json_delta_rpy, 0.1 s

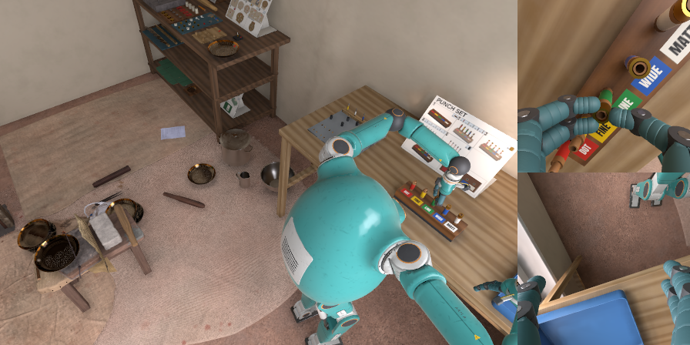R 277 -403 239, 0 0 -100, 0 100 0, 126, tips 0 -75 146, 12 74 147, -12 74 147. L 483 75 103, 8 8 -99, -64 -76 -12, 8, tips 0 13 129, 12 -12 131, -12 -12 130. Base. Camera -531 -545 1306, 22 63 -75, 95 -32 0

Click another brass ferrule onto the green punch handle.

{"left": {"position": {"x": 0.0, "y": 0.0, "z": -4.3}, "grip": 0.00, "thumb": {"thumb_x": 0.0, "thumb_y": -2.2, "thumb_z": -1.6}, "index": {"index_x": 0.0, "index_y": 2.0, "index_z": -1.6}, "middle": {"middle_x": 0.0, "middle_y": 2.0, "middle_z": -2.1}}}
